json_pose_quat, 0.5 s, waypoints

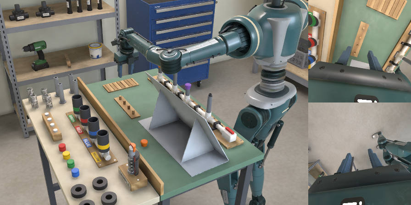R 269 -380 151, -1 0 -100, -96 27 1, 50. L 495 483 202, 15 -2 -99, -14 -99 0, 51. Base. Camera -743 1464 997, 62 -59 -52, -69 -73 1
{"right": {"position": [0.269, -0.380, 0.151], "rotation": [0.005, 0.604, -0.797, -0.003], "gripper": 0.050}, "left": {"position": [0.495, 0.483, 0.202], "rotation": [0.003, 0.995, -0.070, 0.078], "gripper": 0.051}, "base": [0.000, 0.000, 0.000]}

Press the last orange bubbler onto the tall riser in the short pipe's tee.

{"left": {"position": [0.395, 0.596, 0.175], "rotation": [-0.004, 0.999, 0.002, 0.053]}}
